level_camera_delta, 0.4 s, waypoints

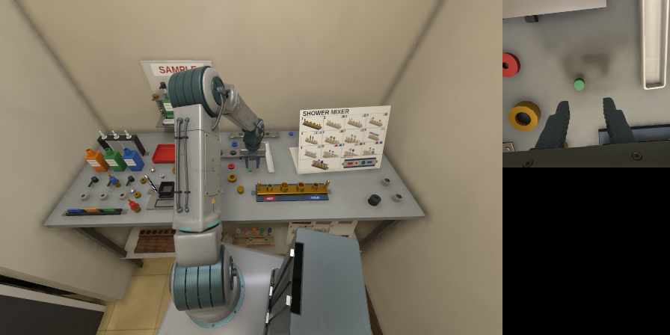R 5 673 603, 0 100 -1, 100 1 2, 38. Base. Head -77 49. Camera 736, 0 75 66, 100 0 0

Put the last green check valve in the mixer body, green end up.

R491522514501500500500 B500500500
